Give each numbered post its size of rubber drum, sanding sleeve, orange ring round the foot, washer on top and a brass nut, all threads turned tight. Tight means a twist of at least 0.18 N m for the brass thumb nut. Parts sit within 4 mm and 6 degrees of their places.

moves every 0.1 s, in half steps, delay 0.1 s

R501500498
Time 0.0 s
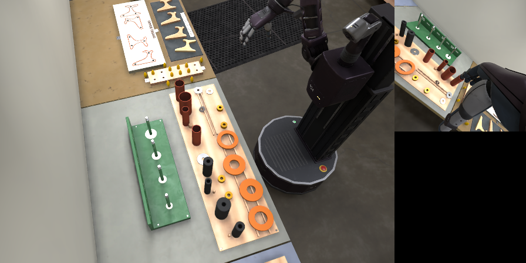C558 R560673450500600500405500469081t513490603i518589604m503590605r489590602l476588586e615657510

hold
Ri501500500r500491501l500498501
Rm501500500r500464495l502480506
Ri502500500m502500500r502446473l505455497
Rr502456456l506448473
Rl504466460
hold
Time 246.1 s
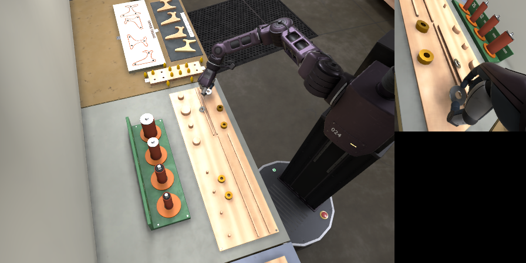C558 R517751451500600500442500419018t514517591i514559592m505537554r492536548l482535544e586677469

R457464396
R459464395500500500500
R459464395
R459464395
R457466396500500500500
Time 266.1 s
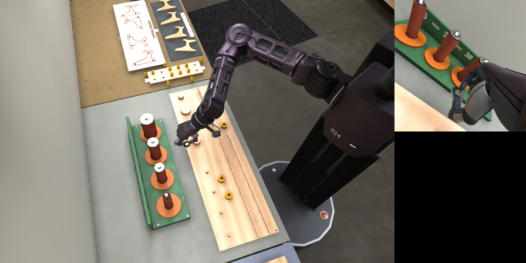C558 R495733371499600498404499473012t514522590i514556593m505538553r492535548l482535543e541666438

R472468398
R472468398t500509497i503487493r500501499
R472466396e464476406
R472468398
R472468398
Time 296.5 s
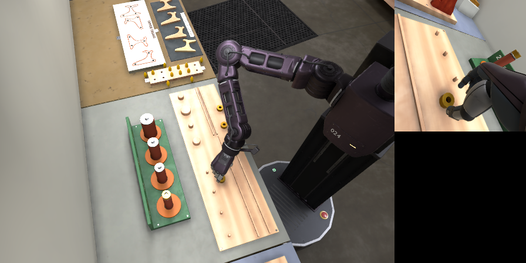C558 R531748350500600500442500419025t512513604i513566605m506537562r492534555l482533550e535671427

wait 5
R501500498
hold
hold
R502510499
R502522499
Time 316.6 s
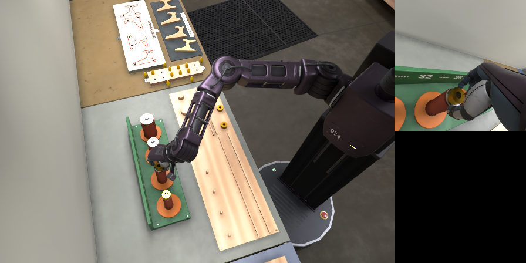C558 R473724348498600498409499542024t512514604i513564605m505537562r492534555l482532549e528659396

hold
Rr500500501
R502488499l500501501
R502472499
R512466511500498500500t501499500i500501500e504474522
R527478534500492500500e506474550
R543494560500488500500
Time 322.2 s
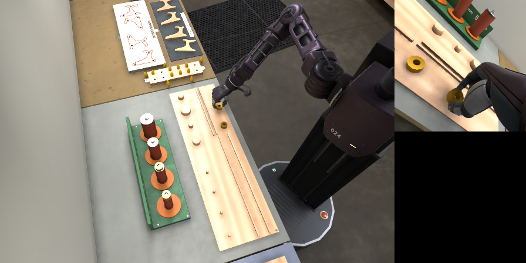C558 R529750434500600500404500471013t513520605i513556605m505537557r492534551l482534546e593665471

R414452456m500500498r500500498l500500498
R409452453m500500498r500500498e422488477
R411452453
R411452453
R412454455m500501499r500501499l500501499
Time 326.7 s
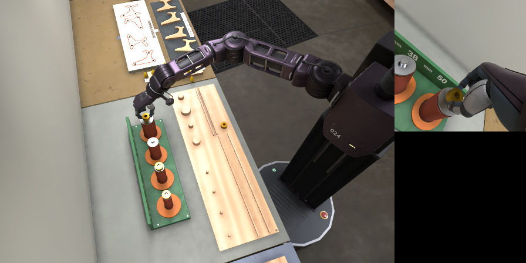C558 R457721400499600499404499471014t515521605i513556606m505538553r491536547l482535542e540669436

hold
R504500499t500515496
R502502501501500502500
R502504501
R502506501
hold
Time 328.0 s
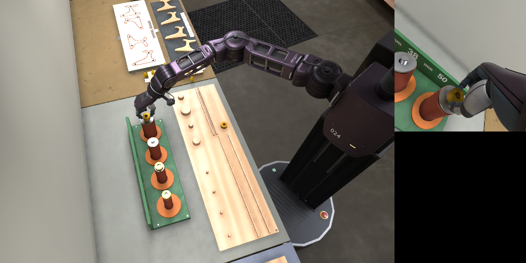C558 R458722400498600499405498470014t514522604i512560606m505538553r491536547l482535542e541669439

R552498543502498499500t500492500i501499499
R545498510i502496499m500499504r500499503l500499503
R519498465500498500500t499496500m500499506
R495500441500498500500i499502500m500499506r500498506l501499505
R477500436500496500500m500500505r500499503l501499502
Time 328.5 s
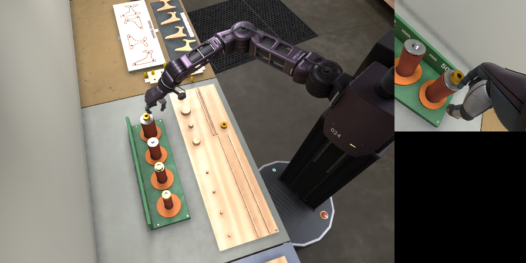C558 R466722404498600499405498469019t513515604i513557604m505537557r491535549l481534545e545668444

R467502451i499511502m500500504l500500501e467506458
R468502491500498500500i499515502m500500502r500500502l500500501e481498476
R482500532500498500500i499508500m500500501
R507498558i500501500
R524498562500498500500i500498500m500500501r500500502l501500501
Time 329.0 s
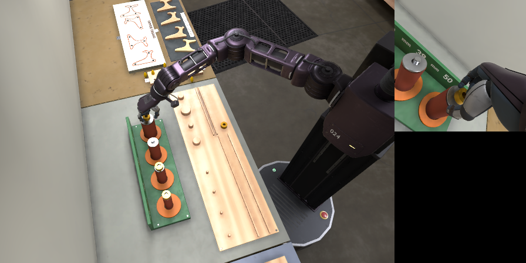C558 R460722400498600499406498467025t513515604i513569605m505536562r491534553l482533548e543668441

R533498540500498500500i500491500l500500501
R533498507i501488500l500500501
R519498465500498500500i501492499l500500501
R499500440500496500500i500499500
R481500435
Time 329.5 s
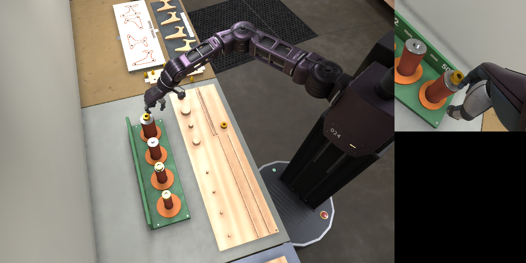C558 R466722404498600499406498466019t513514604i513556604m505536563r491534555l482533549e545667444

R471500450500496500500i499512502l501500501
R471502492i499515502
R482502532500498500500
R504498557i500501500
R522498562500498500500i500497500
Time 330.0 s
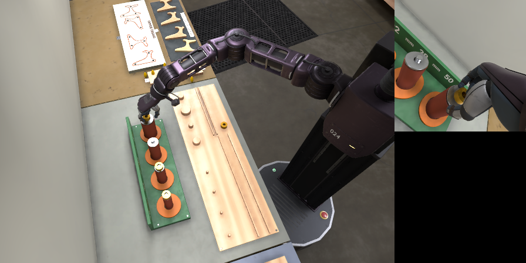C558 R460723401498600498407498463026t513515604i513569605m505536563r491534555l482533550e543668441

R531498541i499491500
R533498505500498500500i501487500
R518496463i500494500
R501498439502496499500i500499500
R483500434500496500500
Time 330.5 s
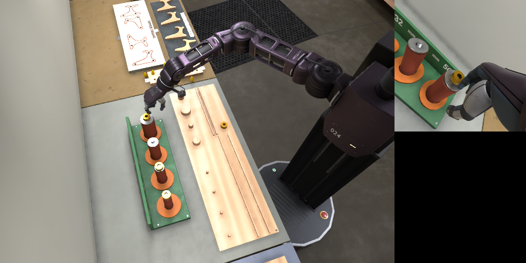C558 R466722405498600499407498462019t513514604i512556604m505536563r491534555l482533550e545667444

R470500448i500512501
R470502490500498500500i499516502
R482502532500498500500i499511501
R503500560i500501500
R520496563501498502500i500497500
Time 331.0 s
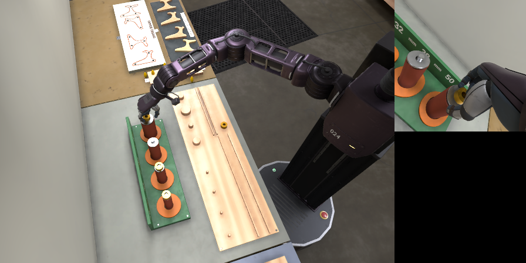C558 R460723401498600499409498459026t513515604i513570606m505536563r491534555l482533550e543668441

R531498541i500490500
R533498505500496500500i501488500
R518498463
R500500437i500499500
R485500434500498500500i500504500
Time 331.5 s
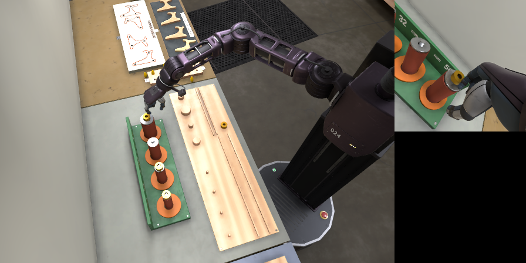C558 R465722405498600499409498458019t513514604i513556604m505536563r491534555l482533550e545668444

R473500450500496500500i499512501
R471502492i499516502
R480502533500498500500
R502498558500498500500i500501500
R520496563i500497500
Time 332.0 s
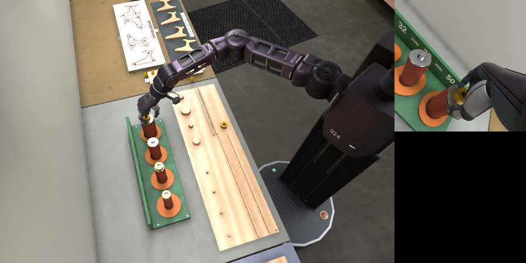C558 R460723401498600499410498456026t513515604i513570606m505536563r491534555l482533550e542669440

R536500544500498500500i499490500
R547498518i501487500
R535498500500498500500
Ri500499500
Ri500502500
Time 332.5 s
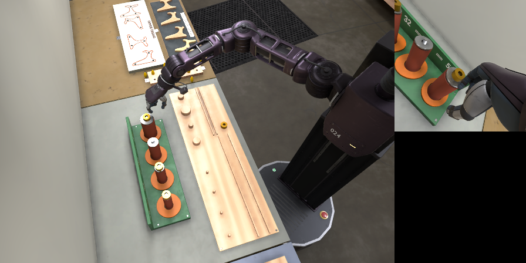C558 R467723409498600499411498454022t513514604i513562605m505536563r491534555l482533550e548667447

hold
hold
R489498476
R475498451
R476500432
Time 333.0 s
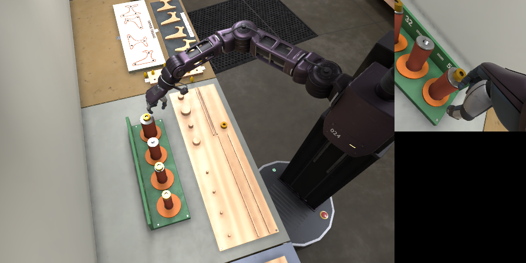C558 R466723406498600499411498455021t513515604i513561605m505536563r491534555l482533550e545668444

R482500424i500509501
R471502452i499518503e472504462
R463502494i499516502
R489500532i500503500
R520498553i500498500
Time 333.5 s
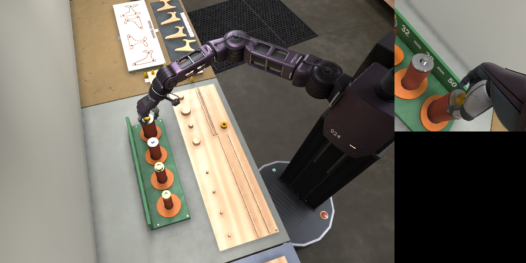C558 R458723397499600499411498454025t513515604i513568605m505536563r491534555l482533550e540669437

R527496565i500496500
R522498567
R531500541i500484500
R537498500
R517498464i500498500
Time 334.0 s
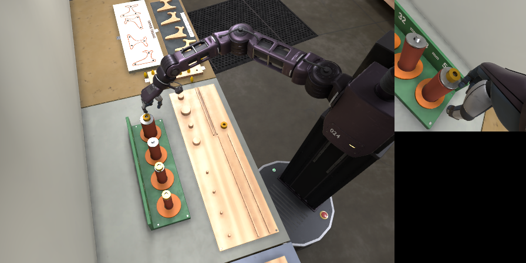C558 R465723410498600498411498454023t513514604i513563605m505536563r491534555l482533550e547667446

R486498446i500501500
R478500431i500502500
R483500426i500509501
R473502452i499518503
R462502492i499518502
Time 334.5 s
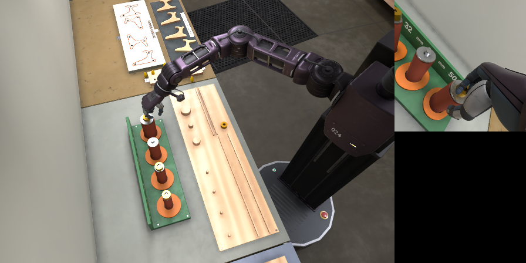C558 R463723397498600498411498454020t513515604i513558605m505536563r491534555l482533550e541669438

R488500531i500504500
R518498553i500498500
R528498567
R522500567i500493500
R530500539i500484500
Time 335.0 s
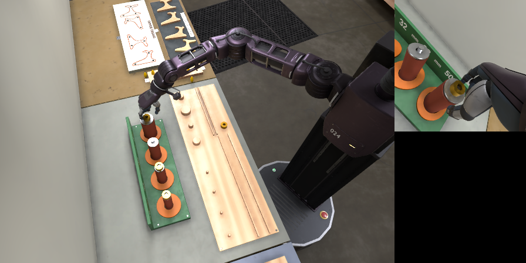C558 R461723406498600499411498454029t513514604i512576605m505536563r491534555l482533550e545668443

R537496500
R517498464i500498500
R486498446i500501500
R478500431i500502500
R483500426i500509501
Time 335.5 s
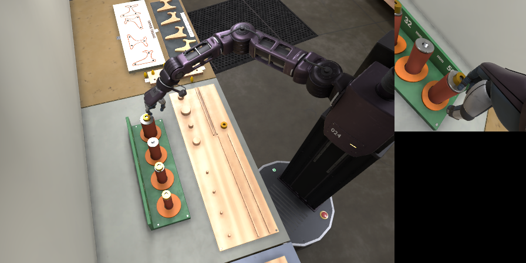C558 R464723404498600499411498455017t513515604i513551603m505536563r491534555l482533550e544668442

R471502452i499518503
R463502494i499516502
R489500532i500503500
R520498553i500498500
R527498565
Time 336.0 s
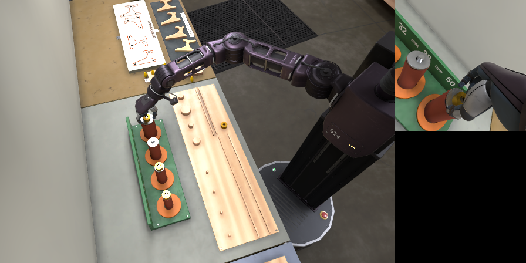C558 R459724400499600499411498454025t513515604i513567605m505536563r491534555l482533550e542669440

R522500567i500493500
R530500539i500484500
R537496500i501490499
R515498464i500498500
R486498446i500501500
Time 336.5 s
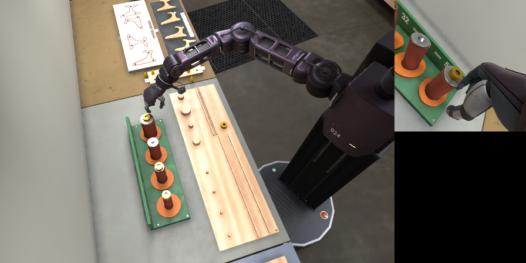C558 R466723409498600499411498454022t513514604i513562605m505536563r491534555l482533550e547667446

R478500431i500502500
R483500426i500510501e470508461
R474502453i499518503e472506462
R460502493i499517502e478504467
R470502519i500503500
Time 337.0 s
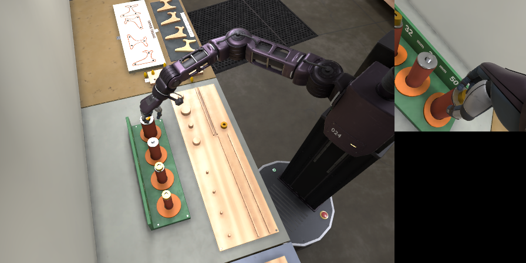C558 R460724396499600499411498454023t513515604i513565605m505536563r491534555l482533550e540669437

R486498525i500498500
R499498517
R502498506
hold
hold
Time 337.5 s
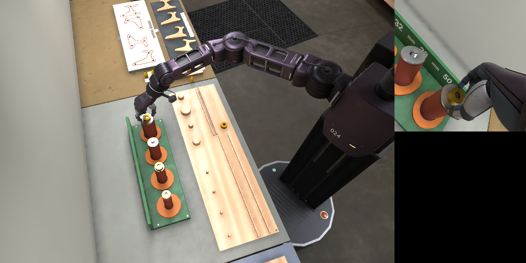C558 R457724400498600498411498454023t513514604i513565605m505536563r491534555l482533550e539670436

hold
Rt500504500i500496500
hold
Rt500504500i500496500
Rt500504500i500496500
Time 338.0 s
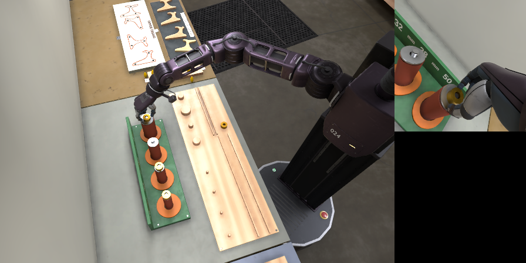C558 R457724400498600499411498454018t513518604i513561605m505536563r491534555l482533550e539670436

Ri500496500
Rt500503500i500496500
Rt500499500i499500500
Rt501515496i502485496m500500499r500500499l500500499
Rt503530488i505471487m500500497r500500497l500500498
Rt505540480i507462478
R503498497500508500500m500500497l501500498
R503496497500524500500t505539480i508463479m500500497r500500498l501500498
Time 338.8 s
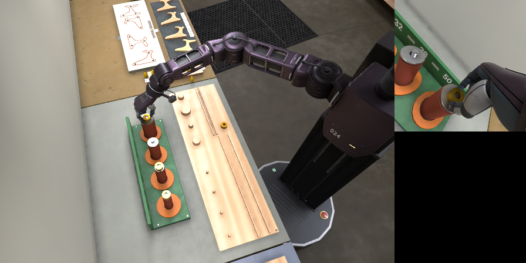C558 R457724400499600499411498455012t513522604i513556605m505536560r491534553l482533548e540670436

R503498497500538500500r500500498
R501498498500542500500i507462478m500500497r500500498l500500498
R502498499500542500500
R502498499498542501500t507539479m500500497r500500498l500500498
R502498499498542501500
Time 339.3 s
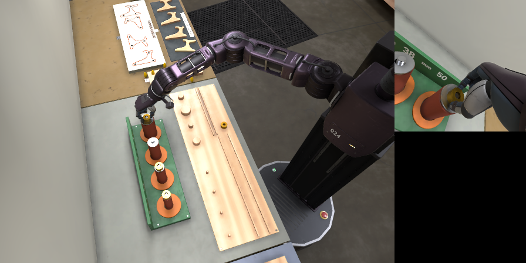C558 R457724400499600499401498486011t511522604i513556605m505536556r492534550l482533546e539669436

R502498499500542500500
R502498499500542500500m500501498r500501498l500501499
R502498499500542500500
R502498499500542500500
R502498499500542500500
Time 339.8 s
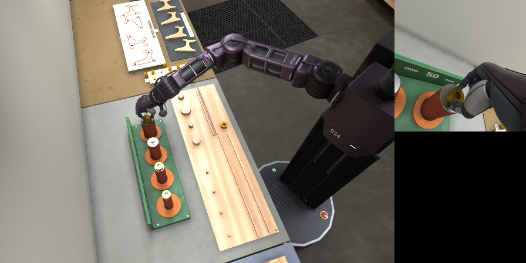C558 R457724400498600499403498523012t510523604i514556605m505537553r492535548l482534544e537670432

R502498499499542498500t509539479r500501499l500501499
R502498499498542499500
R502498499500540500500
R502498499500540500500e484498465
R502498499500542500500
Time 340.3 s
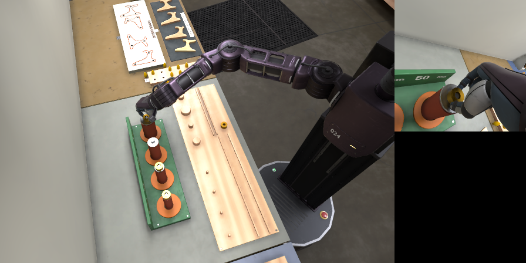C558 R457724400498600499417499556012t510523604i514556605m505537553r492536547l482535543e534671425

R502498499500542500500
R502498499500536500500t512539479i507463479e487492464
R502498499500526500500
R502498501500518500500e491486478
R502498501499514498500
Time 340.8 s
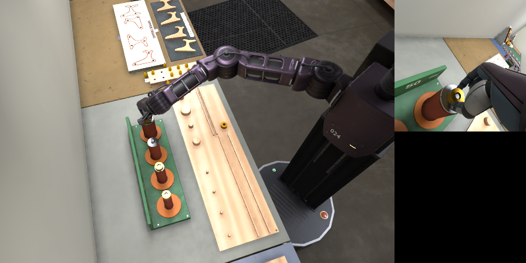C558 R457724400498600499438500578012t509523604i513556605m505537553r492536547l482535543e531669417

R502498499500514500500e494484481
R502498499500514500500
R502498499500514500500e494486479
R502498499500514500500
R502498499500514500500e494490481
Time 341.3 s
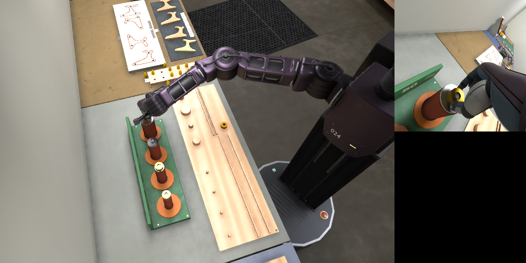C558 R457724400498600499447500585012t510522604i513556605m505537553r492536547l482535543e529666412

R502498499500516500500
R502498499500516500500t512540478e495494476
R502498501500514500500
R502498501500514500500
R504498501500516500500
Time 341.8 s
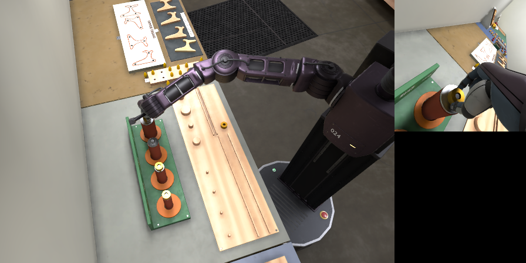C558 R457724400498600499458500591012t509522604i513556605m505537553r492536547l482535543e528665407

R502498499500498500500
Rt515540478
hold
hold
hold
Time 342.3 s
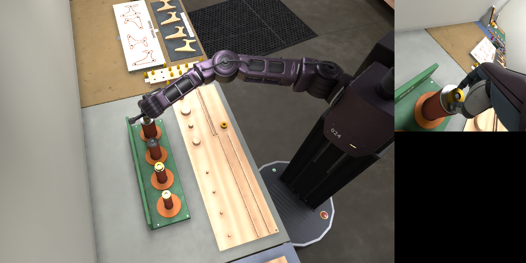C558 R457724400498600499458500591012t510522604i513556605m505537553r492536547l482535543e528664407

Rt513536482i506468484
Rt506516496i502485496
Rt500499500i500501500
Rt500497500i500503500
Rt501496500i500505500
Rt503492500i500509500m500499504r500500502l501498502
Rt504493500i500507500m500499506r500499503l500499502
Rt502497500i499502500m500499506r500499506l500498505
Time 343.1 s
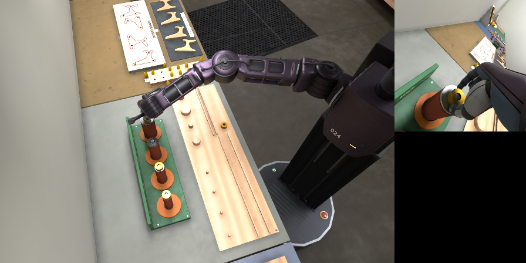C558 R457724400498600499458500591022t510515604i513564605m505537555r492536548l482534544e528664407

Rt501500500m500500505r500499505l500499504
Rt501502500m500500504l500500502
Rl501500501
Rr500500502l501500501
hold
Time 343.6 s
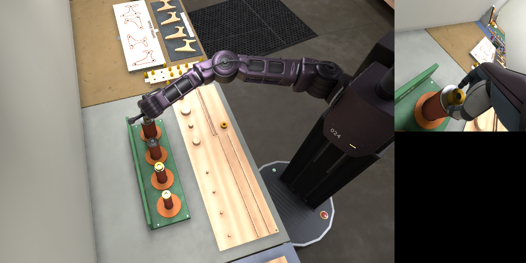C558 R457724400498600499458500591023t513515604i512564605m505536562r492534555l482533549e528664407

Rl500500502
R508496493
R520494477
R537492468e504464507
R557494473e505448517
R561496474i500491500e508454519
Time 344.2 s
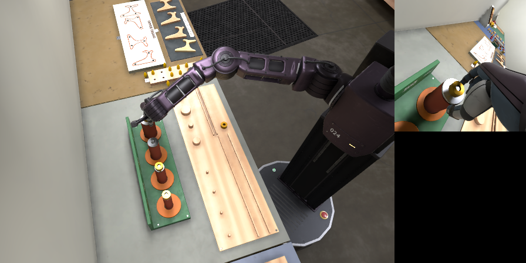C558 R462723396498600499458500591029t513515604i512575605m505536562r492534555l482533550e529658409

R534496465i501485500e499480488
R494498473i501494500
R460500499i500499500
R446500522i500502500
R438498524
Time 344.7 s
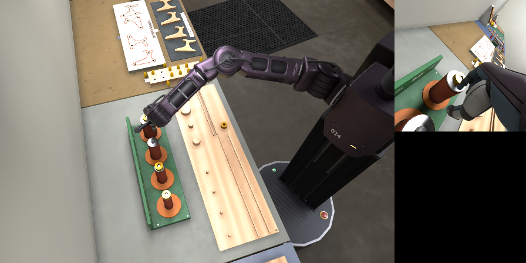C558 R461723392499600499458501591017t513515604i513553603m506536562r492534555l482533550e528658403

R440500524i500513502
R470506532i499517503
R508504533i499510501
R542496509i500501500
R561494480i500497500
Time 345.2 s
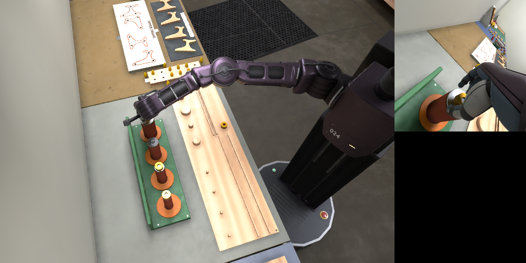C558 R456723399498600499458500591024t513515604i513567605m506536562r492534555l482533550e528660403

R567498474e508466543
R566500477
R539498468i499486500
R499496467
R466500491i500498500
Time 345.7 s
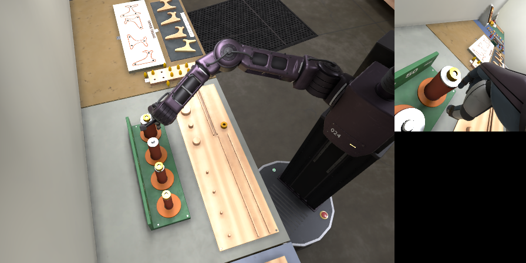C558 R466723391498600499458500591022t513515604i512563605m506536562r492534555l482533550e529655407

R449500517i500501500
R440498524
R433500522i500511501
R459504531i499518503
R497506540i499516502
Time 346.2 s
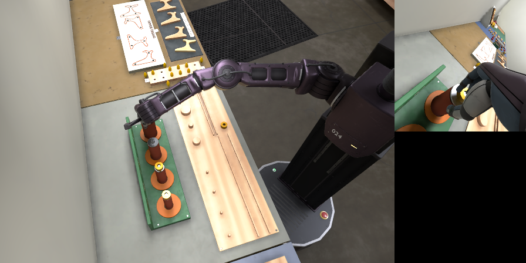C558 R453724396499600499458501591022t513515604i513563605m506536562r492534555l482533550e527664396

R524498533i500503500
R534496517i500498500
R524498503i500496500
hold
hold
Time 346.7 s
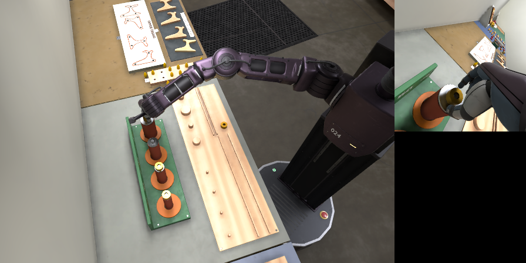C558 R457724400498600499458500591023t513515604i513565606m506536562r492534555l482533550e528660406

hold
hold
R515496481e501490498
R530496466e502480501
R549496469
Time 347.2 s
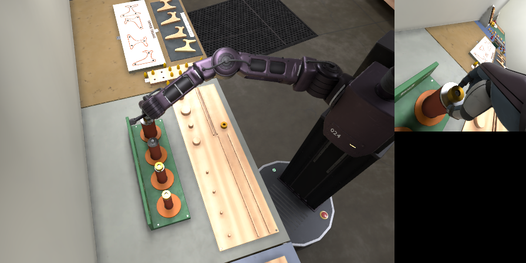C558 R459724397498600499458500591026t513515604i512571606m506536562r492534555l482533550e529658406

R562498476i500493499
R541496469i500486499
R503496466
R468500489i500499500
R451500516
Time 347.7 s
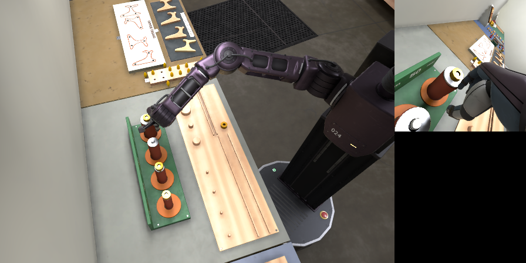C558 R464723391498600499458500591022t513515604i513562605m506536562r492534555l482533550e529656405

R443498525
R433498522i500511502
R456506527i499516503
R492506538i499515502
R522498533i500502500
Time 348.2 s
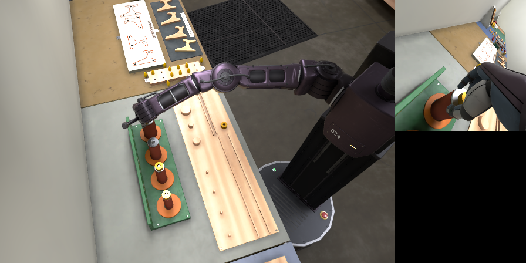C558 R453724398499600499458500591024t513515604i513566606m506536562r492534555l482533550e527663398

R533496522i500498500
R525498507
R513500500
R504500499
hold
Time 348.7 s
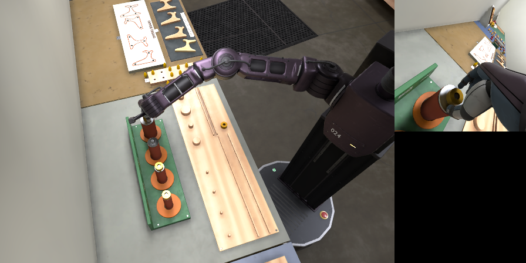C558 R457724400498600499458500591023t513515604i513564606m506536562r492534555l482533550e528660406

hold
R504498499500466500500
R504500499500430500500e518496584
R504500501501410502500e526510605
R502496501501410502500e530524595
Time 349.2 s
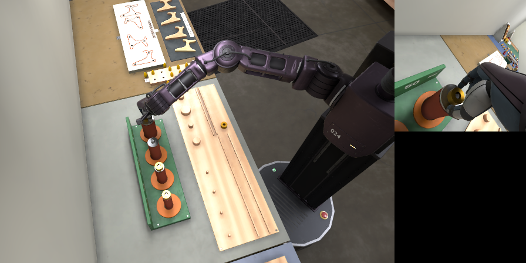C558 R457724400499600499427500568023t513515604i513564606m506536562r492534555l482533550e531660419

R502496499501410502500
R502498499501410502500
R504498499501410502500
R504498499501410502500
R502500501502416501500
